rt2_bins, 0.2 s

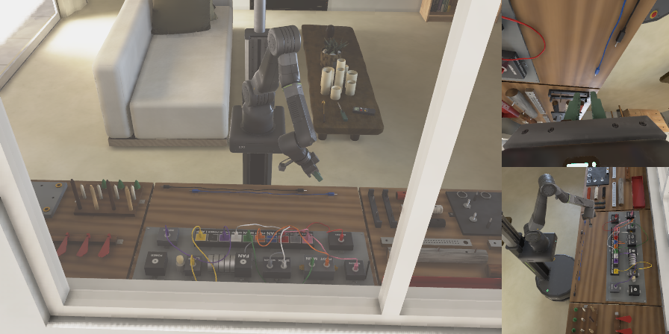R 470 247 160, -15 55 -82, -96 -27 0, 19. Base. Camera 1991 12 1422, -78 -2 -63, -3 100 0

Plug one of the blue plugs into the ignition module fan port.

0 105 126 111 150 134 109 212 128 128 128
